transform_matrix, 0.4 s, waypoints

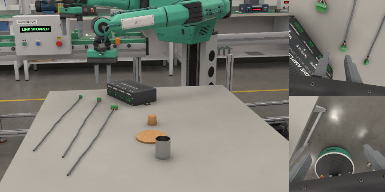R 683 -159 1033, 0 0 -100, 0 -100 0, 110. L 793 170 888, 0 -1 -100, 62 -78 1, 32. Camera 1709 1228 1238, -71 -65 -29, -67 74 -1
right matrix: 1.000 -0.001 -0.002 0.683 -0.001 -1.000 -0.001 -0.159 -0.002 0.001 -1.000 1.033; gripper: 0.110
left matrix: 0.781 0.624 -0.001 0.793 0.624 -0.781 -0.009 0.170 -0.007 0.007 -1.000 0.888; gripper: 0.032

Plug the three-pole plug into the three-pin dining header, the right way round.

right matrix: 1.000 -0.001 -0.001 0.683 -0.001 -1.000 -0.001 -0.159 -0.001 0.001 -1.000 1.033
left matrix: 0.785 0.619 0.005 0.808 0.619 -0.785 -0.008 0.156 -0.001 0.010 -1.000 0.847
